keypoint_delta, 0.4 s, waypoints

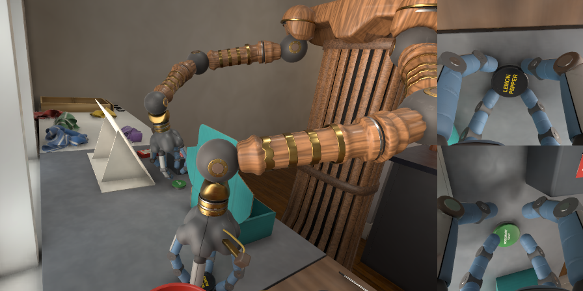R -136 409 937, 25 95 17, 96 -21 -20, 55, tips 0 -38 179, 37 0 178, 0 37 178, -37 0 179. L 18 445 437, 0 100 0, -22 0 -98, 55, tips 0 35 179, 38 0 179, 0 -39 179, -39 0 179. Base. Camera 1323, 3 29 96, 99 -11 0

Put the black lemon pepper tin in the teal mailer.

R519489494447505494517506480t500483500i518500501m500518500r482500500 L500501500505501520496500483t500490496i487500495m500513496r514500495 B500500499
